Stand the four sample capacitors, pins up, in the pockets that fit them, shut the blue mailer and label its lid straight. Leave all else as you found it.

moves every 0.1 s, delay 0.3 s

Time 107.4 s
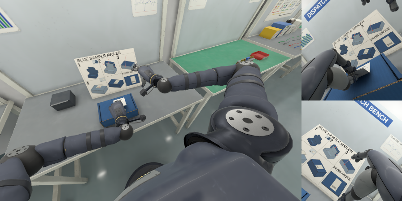C552 R484602374459574552454433558096t515488623i524606624m507606625r490540566l479539560e594565332 L455633342475575561536566434000t515461624i524451625m507449624r490457556l478458551e406592262

hold
hold
L500500500499500500500
hold
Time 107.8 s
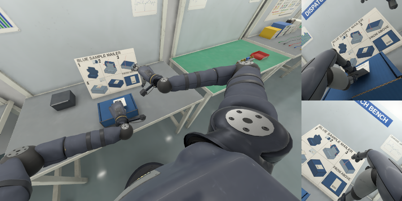C552 R484602374459574552454433558096t515488623i524606624m507606625r490540566l479539560e594565332 L455634342475576560536565433000t515461624i524451625m507449624r490457556l478458551e406592262

hold
hold
hold
hold
hold
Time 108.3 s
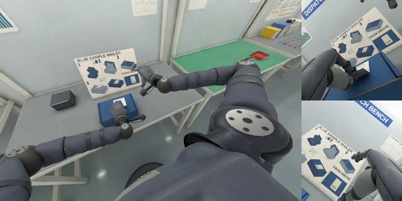C552 R484602374459574552454433558096t515488623i524606624m507606625r490540566l479539560e594565332 L455634342475577559536564432000t515461624i524451625m507449624r490457556l478458551e406592262

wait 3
L498498504493500497500t502488496i498506498m499506497e497491503
L496495508485500493500t501495499i499503499m499503499e494485504
L495494510482500492500t500501500i500499500m500499500e494484504
L494496510482500492500t500502500i500498501m500498500e496485505
L494497511482500492500t500503499i501495501m501497499
L493498512482500492500t500503499i501494501m501495500
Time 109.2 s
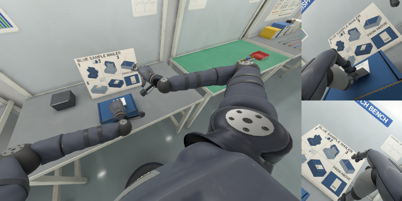C552 R484602374458574552454433558096t515488623i524606624m507606625r490540566l479539560e594565332 L454633344479583551539555426000t514461624i524451625m506449625r490457556l478458551e405589263

L494501512482500492500t500509500i500484501m500488501r500502504l500501503
L494502512482500493500t500520500i500473498m500481501r500501503
L495503511482500492500t500530499i501470498m499477501r500502506l501502506
L496505509482500492500t501536497i500475498m500477500r500500504
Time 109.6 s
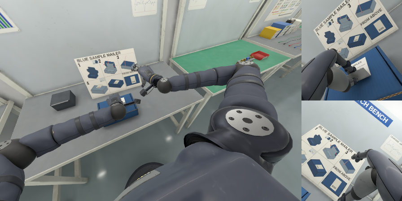C552 R484602374459574552454433558096t515488623i524606624m507606625r490540566l479539560e594565332 L453633347489596527544529415003t515466624i524450626m507446624r490457556l478458551e404583265

L497507506485500493500t502531496i500487500r500501503l500500503
L499504504489501495500t503520497m500492500r500500502l500500502e507494507
Lt504508499i500499501r500500502l500500502
L500501500498500499500t501498502i500503501m500501500r500500503
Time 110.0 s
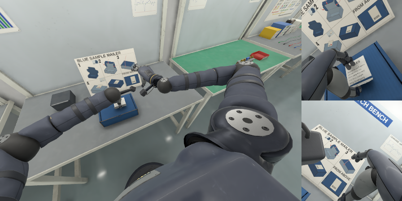C552 R484602374459574552454433558096t515488623i524606624m507606625r490540566l479539560e594565332 L451634351500600500546500411060t515494624i524418625m507420626r490459562l479461556e407580269

L500501499t498482504i499504500m500504499r500500501
Lt498474504i499508500m500507499r500500497l500500497
Lt499475502i499508500m499507499r500500497l501500497
Lt500483500r500500497
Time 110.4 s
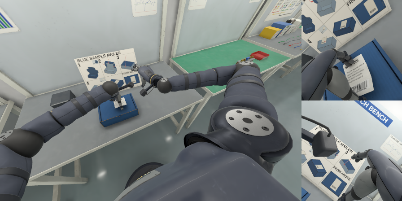C552 R484602374459574552454433558096t515488623i524606624m507606625r490540566l479539560e594565332 L451635352505599490545489411084t518512621i524413625m507413625r490459564l478460559e409579271

Lt500491499i500501500m500501500r500500497l501499498
Lt500497499i500498500m500497501l500500498
L500501498t500501500i500497500m500496501
L502500493t500511501i501490501m500490501r500500501l501500501
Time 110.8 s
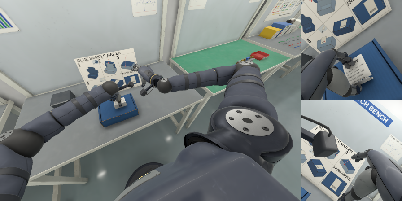C552 R484602374459574552454433558096t515488623i524606624m507606625r490540566l479539560e594565332 L451635351505599490545489411048t516484625i523421625m506421624r490459562l479460556e409579271

L504500489t499524501i500484501m500481501r500500502l501501503
L506500487t500528498i500479499m500478500r499499504l500502503
L506500487i500482497m500483499r499499504l500501503
L505501488m500487499
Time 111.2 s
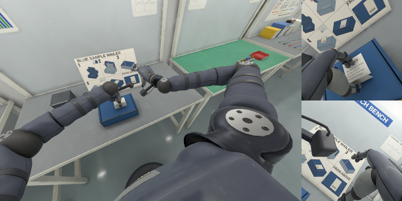C552 R484602374459574552454433558096t515488623i524606624m507606625r490540566l479539560e594565332 L451635350505599490545489411053t515484625i523416626m506416625r490459560l479460555e408579270

L506501486i500498499m500492499r500500502
L508501481l500499501
L510501476r500501501e494501495
L511501473m500502501
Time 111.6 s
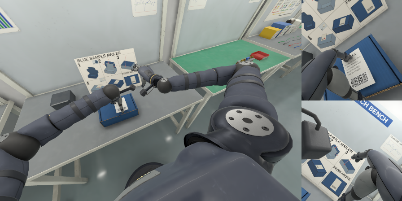C552 R484602374458574552454433558096t515488623i524606624m507606625r490540566l479539560e594565332 L453635345505599490545489411096t515511623i523397625m506393625r490459564l479462559e406580269

L511500474m500503501
L511500476m500504501
L509501479
L507501484
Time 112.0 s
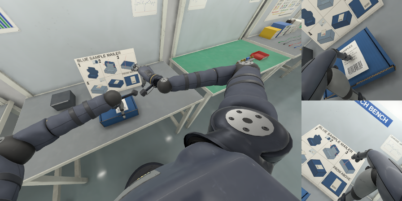C552 R484602374458574552454433558096t515488623i524606624m507606625r490540566l479539560e594565332 L457635336505599490545489411096t515512623i523398625m506389625r490459566l479461559e403581266

L505500489m500502500
hold
hold
hold
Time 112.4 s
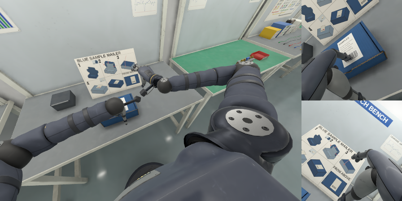C552 R484602374459574552454433558096t515488623i524606624m507606625r490540566l479539560e594565332 L461635327505599490545489411096t515512623i523398625m506392625r490460566l479461559e402583264

L500500500
hold
hold
Lm500499500
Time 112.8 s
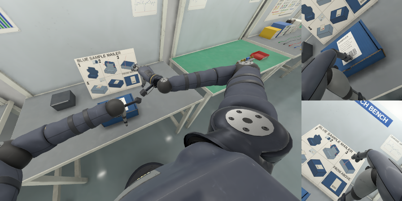C552 R484602374459574552454433558096t515488623i524606624m507606625r490540566l479539560e594565332 L462635325505599490545489411096t515512623i523398625m506394625r490460566l479461560e402583264

L500501499
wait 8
Lm500501500
hold
hold
hold
Lm500500501
hold
hold
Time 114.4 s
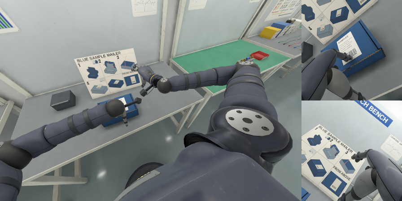C552 R484602374459574552454433558096t515488623i524606624m507606625r490540566l479539560e594565332 L462635325505599490545489411096t515512623i523398625m506393625r490460566l479461560e402583264

hold
Lm500501500
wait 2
L497486499500500500500
L493472497501500501500e491483500
L480466492503501502500
L466469486505502502500m500499500
L459468483506503502500
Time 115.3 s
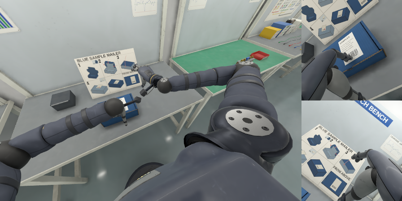C552 R484602374459574552454433558096t515488623i524606624m507606625r490540566l479539560e594565332 L461631325504599490545490411096t515512623i523397625m506394625r490460566l479461560e401583264

L459467483506503503500
L462468484506503503500e470479466
L466472486506503503500
L471477489505502502500
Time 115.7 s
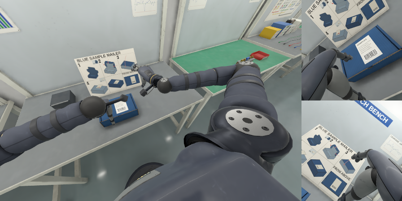C552 R484602374458574552454433558096t515488623i524606624m507606625r490540566l479539560e594565332 L447618320501600498542498409096t515512623i523397625m506394626r490460566l479461560e390575256

L478484491503502501500
L488491495
L496497499500500500500
L500500501
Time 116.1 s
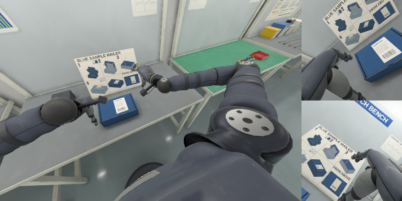C552 R484602374458574552454433558096t515488623i524606624m507606625r490540566l479539560e594565332 L433606315497600506539507408096t515512623i523397625m506393626r490460566l479461560e379567242

hold
hold
hold
hold
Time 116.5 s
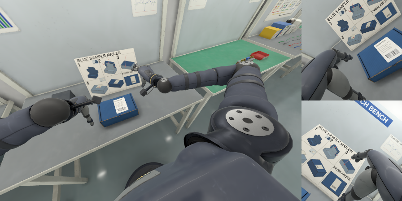C552 R484602374459574552454433558096t515488623i524606624m507606625r490540566l479539560e594565332 L431605314498600507538507408096t515512623i523397625m506393626r490460566l479461560e377566238

hold
hold
hold
hold
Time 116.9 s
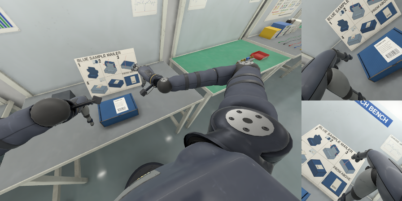C552 R484602374459574552454433558096t515488623i524606624m507606625r490540566l479539560e594565332 L431605314498600507538507408096t515512623i523397625m506393626r490460566l479461560e377566238

hold
hold
hold
hold
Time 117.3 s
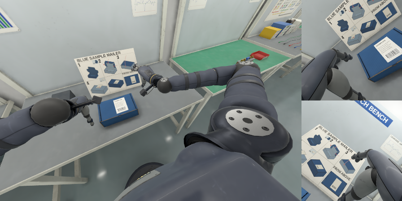C552 R484602374459574552454433558096t515488623i524606624m507606625r490540566l479539560e594565332 L431605314498600507538507408096t515512623i523397625m506393626r490460566l479461560e377566238

hold
hold
hold
hold
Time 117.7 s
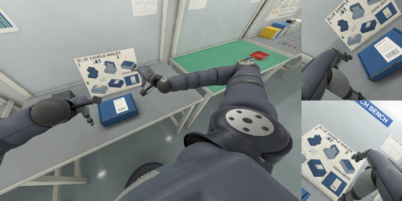C552 R484602374459574552454433558096t515488623i524606624m507606625r490540566l479539560e594565332 L431605314498600507538507408096t515512623i523397625m506393626r490460566l479461560e377566238

done
